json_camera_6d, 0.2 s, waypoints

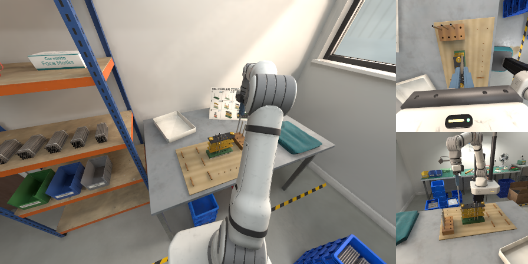R 253 -113 766, 1 77 64, 36 60 -72, 7. Base. Camera 1559, 0 -77 -64
{"arm": {"position": [0.253, -0.113, 0.766], "rotation": [0.935, -0.232, 0.270, 0.356, 0.598, -0.718], "gripper": 0.007}, "base": [0.000, 0.000, 0.000]}

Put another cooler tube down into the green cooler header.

{"arm": {"position": [0.204, -0.104, 0.752], "rotation": [0.935, -0.229, 0.272, 0.356, 0.597, -0.719], "gripper": 0.000}, "base": [0.000, 0.000, 0.000]}
